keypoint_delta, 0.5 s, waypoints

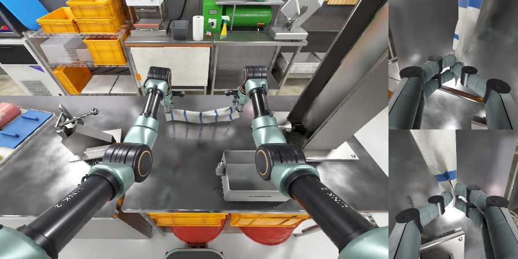R 212 531 609, -1 93 37, -2 -37 93, 0, tips 0 -10 147, 12 8 148, -12 7 148. L -124 534 603, -1 93 36, 2 36 -93, 0, tips 0 8 146, 12 -4 147, -12 -5 146. Base. Head 0 49. Camera 662, 0 76 65, 100 0 0

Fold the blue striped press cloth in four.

R500486515500490525500486523t500515493i500488494m500488494 L500484515499494522499486528t500488494i500509496m500507497 B500500500
